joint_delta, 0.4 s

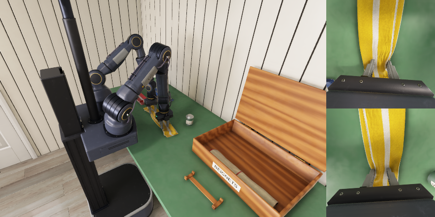R joints -24 60 -14 114 -37 13 -33, 389 -93 15, 3 -1 -100, 100 -8 3, 35. L joints -15 59 -8 112 -48 17 -37, 407 114 14, 3 0 -100, -100 8 -3, 35. Torso joints 592. Base. Camera -120 -917 794, 43 72 -55, 85 -52 -1

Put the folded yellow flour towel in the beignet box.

R501504497496498493500492 L492503489500495488507491 B500500500
